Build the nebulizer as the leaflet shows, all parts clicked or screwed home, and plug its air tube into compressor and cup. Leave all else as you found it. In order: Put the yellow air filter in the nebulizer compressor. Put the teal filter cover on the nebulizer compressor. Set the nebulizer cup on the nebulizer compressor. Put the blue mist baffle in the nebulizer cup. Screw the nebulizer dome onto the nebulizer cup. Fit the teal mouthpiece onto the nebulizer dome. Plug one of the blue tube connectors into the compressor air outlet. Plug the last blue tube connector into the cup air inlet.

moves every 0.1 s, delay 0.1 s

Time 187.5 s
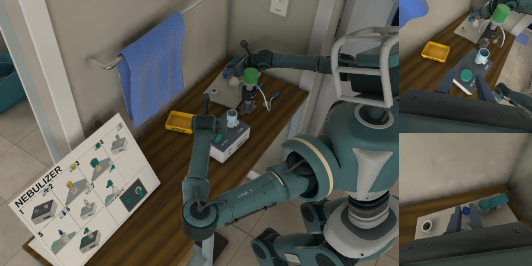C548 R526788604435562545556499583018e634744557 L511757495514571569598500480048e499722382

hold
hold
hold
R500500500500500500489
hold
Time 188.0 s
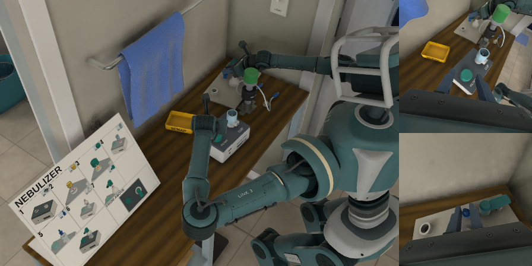C548 R525789605435562545556499583018e631744556 L511757495514571569598500480048e499722382

hold
hold
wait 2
R500500500500500500497
hold
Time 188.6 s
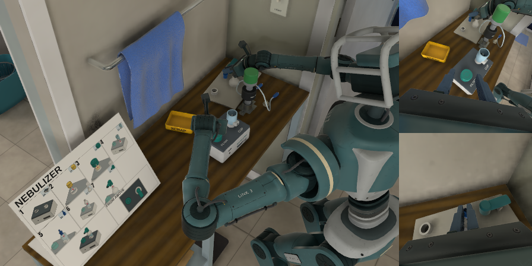C548 R525789605435562545556499583008e631744556 L511757495514571569598500480048e499722382

R500495500
R500487500
R499475498
R497464493
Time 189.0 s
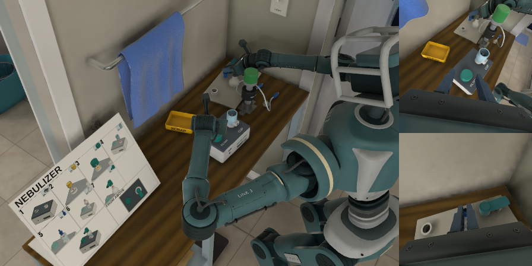C548 R525787605435562545556499583007e632743557 L511757495514571569598500480048e499722382

R494457486500499500500
R491454480500498500500
R490456475500498500500
R489457471500497500500e496476502
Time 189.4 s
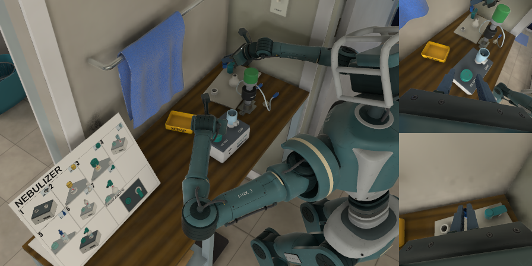C548 R523769600435561544555499583007e632736559 L511757495514571569598500480048e499722382

R491461467499497500500e496479501
R495466463499497500500e499483501
R498472457500497500500e501487501
R501478453
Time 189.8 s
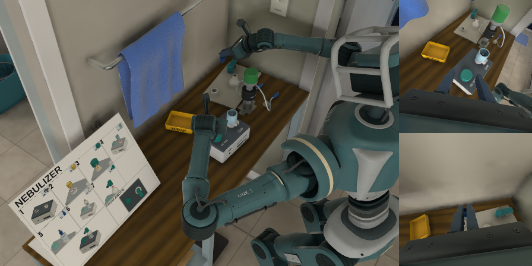C548 R520753588433562541552499585007e631727559 L511757495514571569598500480048e499722382

R504484451500498500500
R506488450500497500500
R509495450
R510500449499498499500
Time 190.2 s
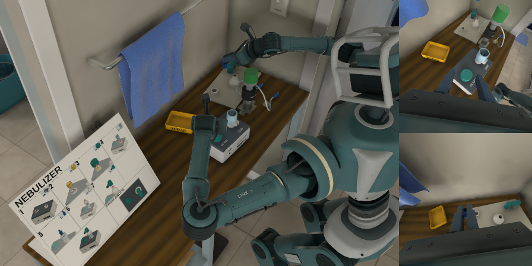C548 R522744564431561539549499587007e631723559 L511757495514571569598500480048e499722382

R511506449499497499500
R513510451500497500500
R514513452500497500500
R514513452
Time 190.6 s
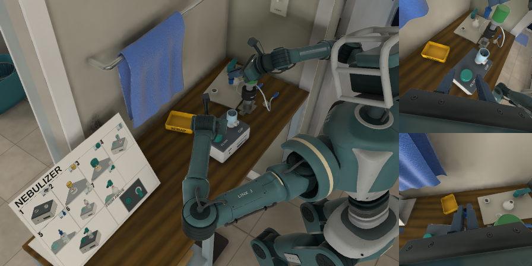C548 R527745542430561536546499589007e630725559 L511757495514571569598500480048e499722382

R514512453500498499500e488502495
R514513454500498499500e485501493
R511510463500498500500
R508508473
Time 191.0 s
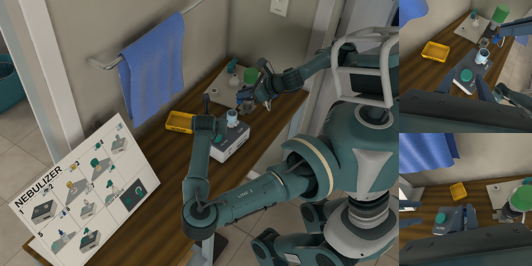C548 R534750521429561534543499590007e625726556 L511757495514571569598500480048e499722382

R505505484
hold
hold
hold
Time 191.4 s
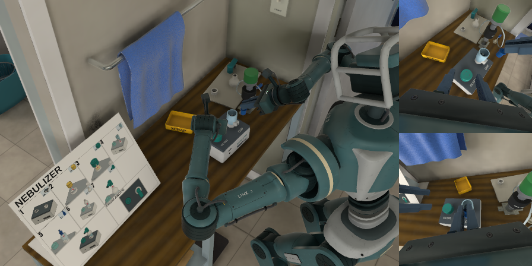C548 R536753513428561533542499591007e621728554 L511757495514571569598500480048e499722382

hold
R493501503
R487503506
R486504507500499500500
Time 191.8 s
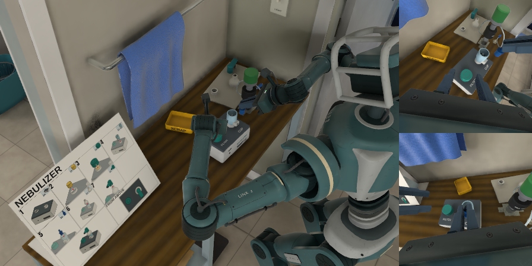C548 R534753514428561533542499591007e621728554 L511757495514571569598500480048e499722382

R487503507
R489503506500500501500
R490503504
R492503503
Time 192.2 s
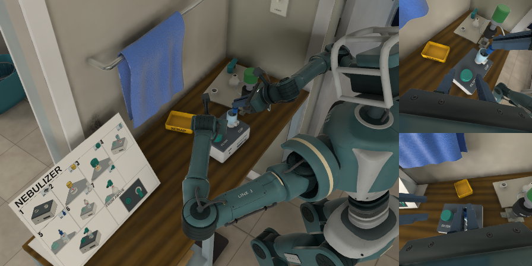C548 R529754517428561533541500591007e620729554 L511757495514571569598500480048e499722382

R494503503
R497505502
R500507501
R500509500
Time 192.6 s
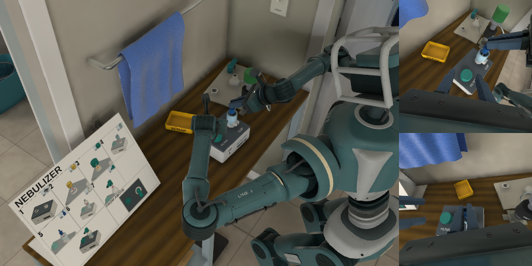C548 R527756518428561533541500591007e619730553 L511757495514571569598500480048e499722382

R500509500
R500510500
R500510500
R500510500
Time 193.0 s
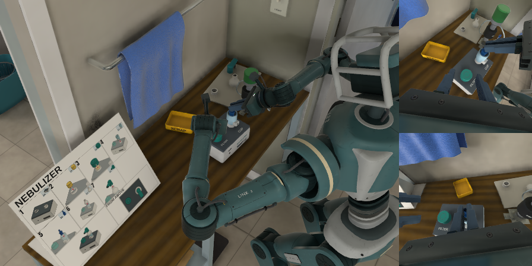C548 R527760518428561533541500591007e620732553 L511757495514571569598500480048e499722382

R500514500
R499514501 L499501501500500499500
hold
hold
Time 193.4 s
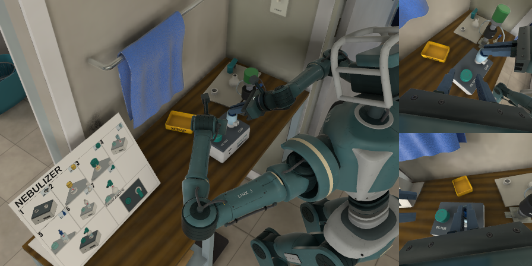C548 R527763518428561533541500591007e620734553 L511757495514570569598499480048e499722382

hold
R499500501500500500511
hold
hold
R500500500
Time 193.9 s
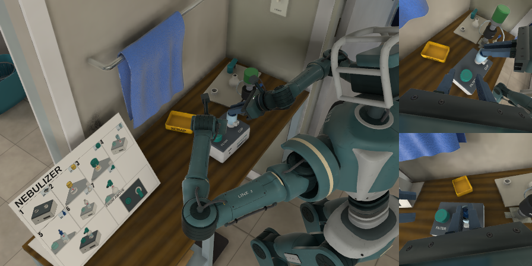C548 R527763518428561533541500591013e620734553 L511757495514570570598499480048e499722382

R501499499
R504497498
R508493496
R513489494
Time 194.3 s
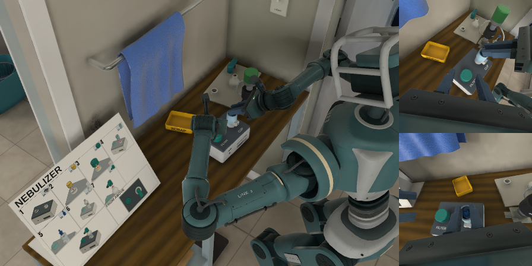C548 R527763518428561533541500591018e620734553 L511757495514570569598499480048e499722382

R516487492
R515488493
R511491496e503491503
R505496498e501495501
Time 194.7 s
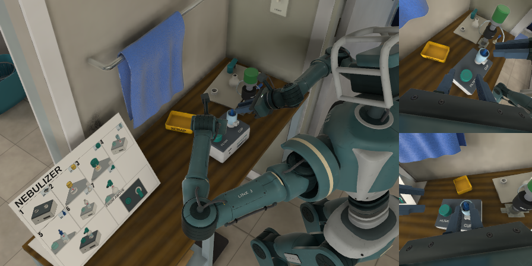C548 R533758515428561533541500591018e622732554 L511757495514570570598499480048e499722382

R501499499e500499500
hold
hold
B500500501
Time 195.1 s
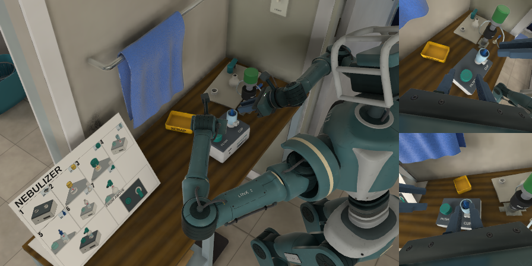C548 R535757515428561533541500591018e622730555 L511757495514570570598499480048e499722382

B500501506
B500504517
B500508530
B500511542
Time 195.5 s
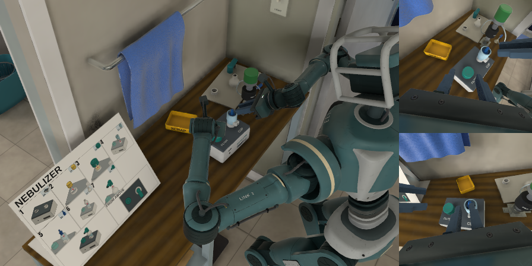C548 R532757511427561530538500593018e619730554 L509757491512571570599499484048e500722379

B499514552
B499516561
B499518567
B499519572
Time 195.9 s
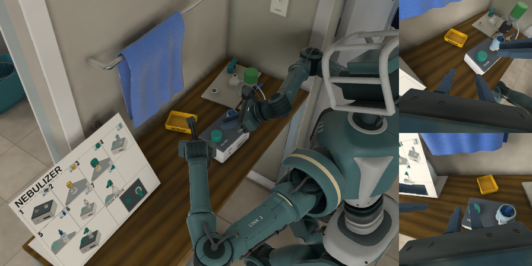C548 R517757491423561517522500598018e598730549 L498757467500570571600499501048e507722358

B499519575
B499519577
B499519575
L500500500 B499519571
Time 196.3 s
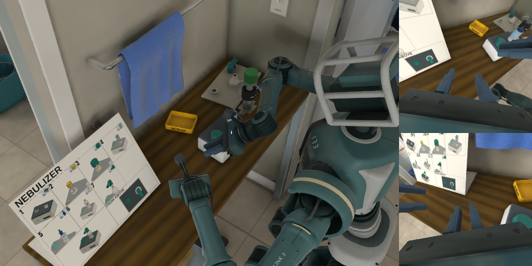C548 R504757464421561502502500600018e568730535 L489757438486570570598499520048e523722329

B499517564
B499515557
B500512548
B500510538
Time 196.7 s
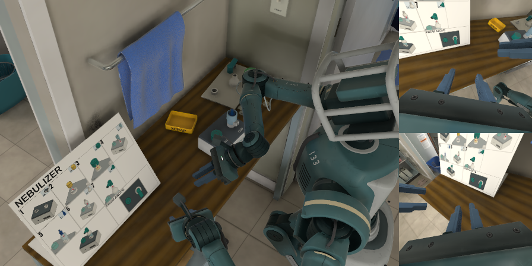C548 R496757435422561486482500598018e545730518 L488757406472570565592499540048e542722306

B500507526
B500503514
hold
hold
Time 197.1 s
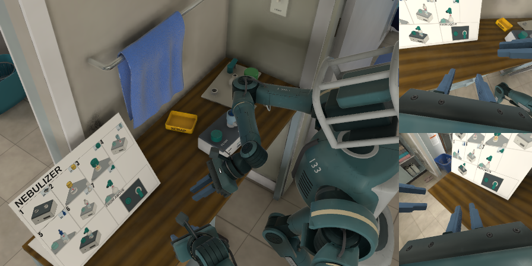C548 R495757422423561479473500596018e536730509 L489757393467570563588499548048e552722298

hold
hold
R499501509500501499540
R499502520501503497540
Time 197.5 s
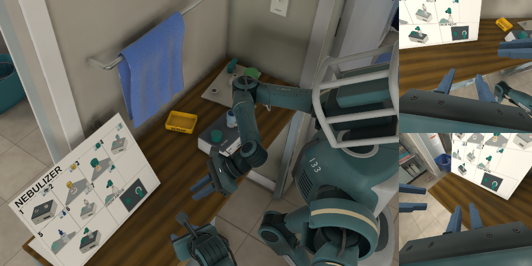C548 R495757423423561479473500596018e536730509 L489757393467570563588499547048e551722298

R498504533501504495539
R497505543501506494500
R497506550501507493500
R497507552501507493500e523496535
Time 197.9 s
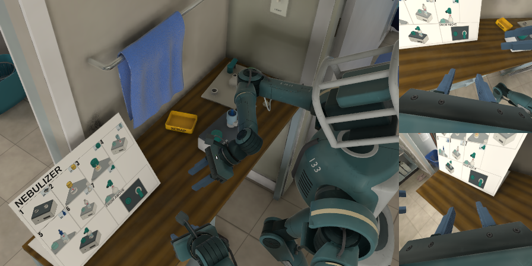C548 R494759439427567486481500598053e541731519 L489757393467570563588499547048e551722298

R496507553501507492500
R497506553501507492500
R497506553501507492500
R499506553501507493500
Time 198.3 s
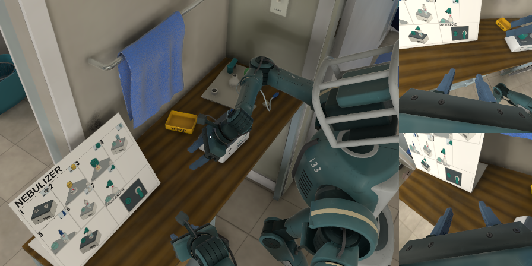C548 R492762462434575494491500600061e552729534 L489757393467570563588499547048e551722298

R500506553501508493500
R502506553500508492500
R504506553500507492500e529494520
R506506552500507492500e529495518
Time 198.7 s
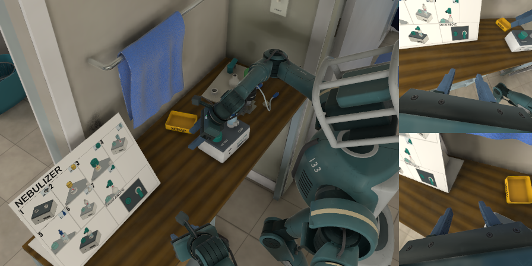C548 R492764485443582501503500600061e564729545 L489757393467570563588499547048e552722298

R508506552499507492500e529497516
R510507551499507492500e528497514
R511506551499508493500e527496512
R513505552499508493500
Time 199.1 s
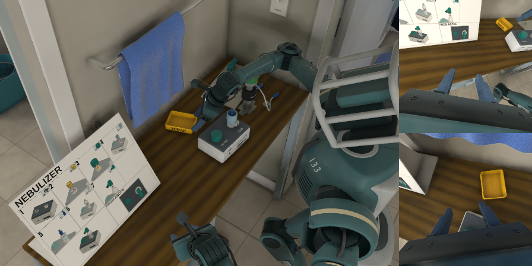C548 R496767508454589506513500599061e577727552 L489757393467570563588499547048e552722298

R513506551499507493500
R514506551499507492500
R515507549498507492500
R517506550498507493500
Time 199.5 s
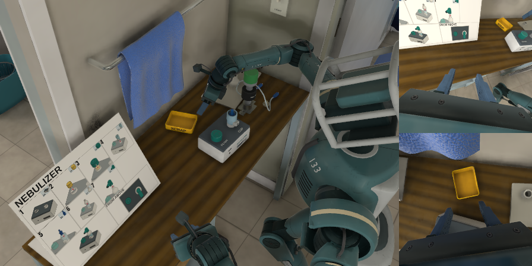C548 R502770531465593509524500597061e588726556 L489757393467570563588499548048e551722298

R519506549498507493500
R521506548498507493500
R523506546498507493500
R524506546497508492500
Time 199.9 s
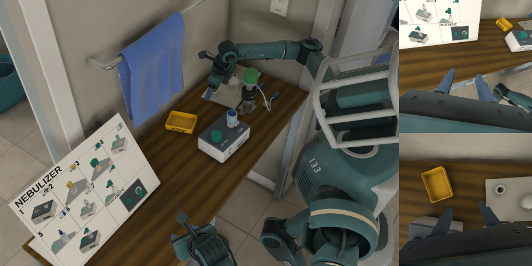C548 R510773552477597509534500594061e596726558 L489757393467570563588499547048e551722298

R525505545497508493500
R527505545497507493500
R527505544497507493500e508496501
R526506545497507493500e504496500
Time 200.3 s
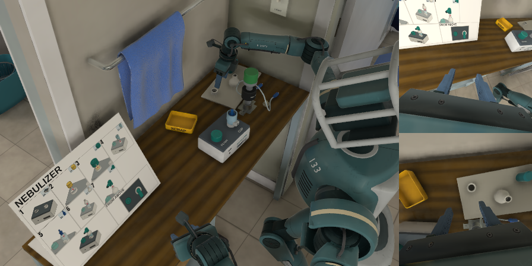C548 R521775572489599506545500589061e602726559 L489757393467570563588499547048e551722298

R526506543497507494500
R524505539497506494500
R518503530498505496500
R511502520499503497500
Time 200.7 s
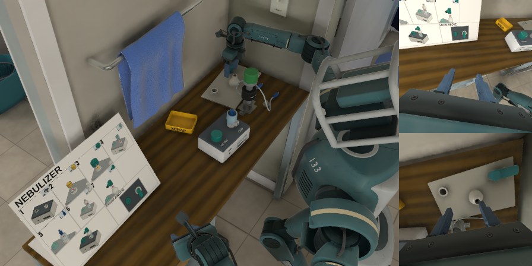C548 R532777590498600501553500585061e602725559 L489757393467570563588499547048e551722298

R506502510
hold
R500500500500500500500
hold
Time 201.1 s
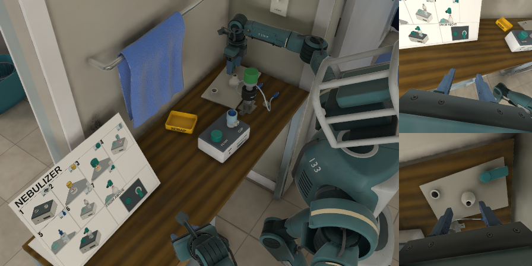C548 R534778594500600501555499584061e601725558 L489757393467570563588499548048e551722298

hold
R501506500500501500494
R502514501
R505523501501501499500
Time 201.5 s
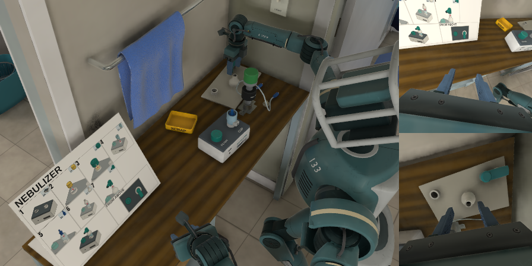C548 R535779594500600500556500583055e601725558 L489757393467570563588499548048e551722298

R506528502
R504529501501500499500
R502526501
R501521501
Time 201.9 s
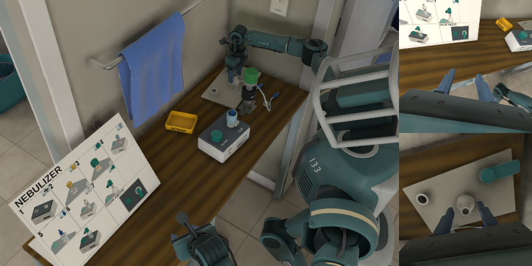C548 R537791595502600502556498583055e602728558 L489757393467570563588499548048e551722298

R501516501
R500509500
hold
hold
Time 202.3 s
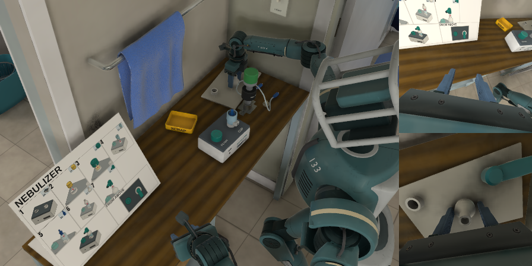C548 R537797595502600502556498583055e601730558 L489757393467570563588499548048e551722298

hold
R500500500500500500485
hold
hold
hold
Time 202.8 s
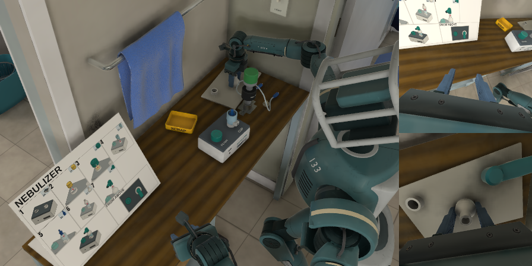C548 R537797595502600502556498583044e601730558 L489757393467570563588499548048e551722298

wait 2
R500495500
R500486499
R496477495500498500500
R489469488500495500500
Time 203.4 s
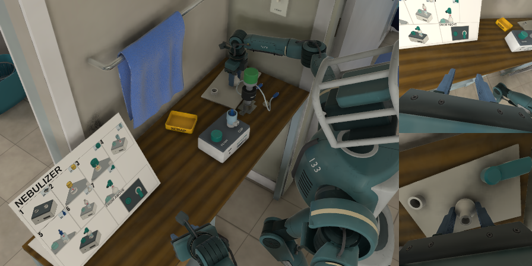C548 R537794595501600502556498583044e602729558 L489757393467570563588499548048e551722298

R481469478500490500500
R473476468499486499500
R470480463499484499500
R471480460500482500500
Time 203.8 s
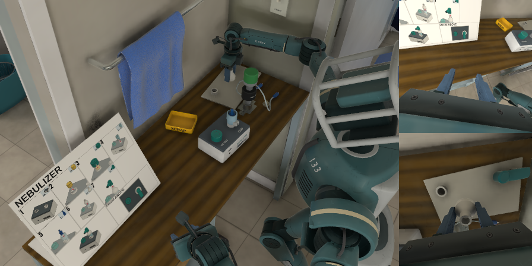C548 R529782586502600501544498590044e598727558 L489757393467570563588499548048e551722298

R477477458500482500500e488493498
R484473456500482500500e489490499
R491471456499482500500
R497472456499483500500
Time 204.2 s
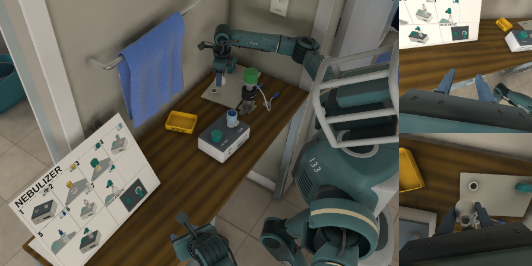C548 R519772567501600502518498598044e592724557 L489757393467570563588499548048e551722298

R502474454500482500500
R508478453500482499500
R514484452499482499500
R518490453499483500500
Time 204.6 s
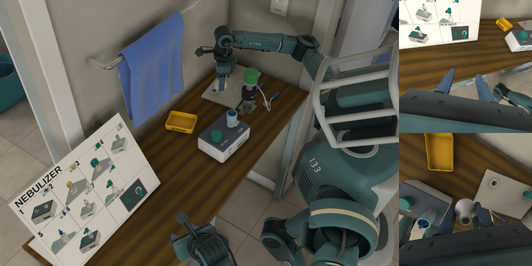C548 R519761550501600502494498600044e592722557 L489757393467570563588499548048e551722298

R522494453499483500500
R523497455499484499500
R520499462499486499500
R515500473499490499500
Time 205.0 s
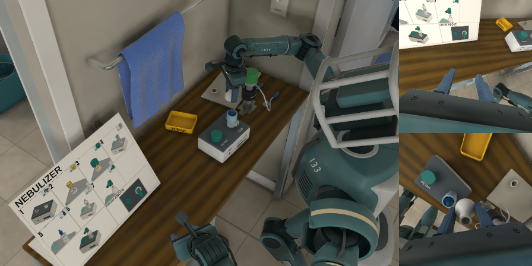C548 R529757527501600502466498594044e594721557 L489757393467570563588499547048e551722298

R509501484500494500500
R503501493500498500500
hold
hold
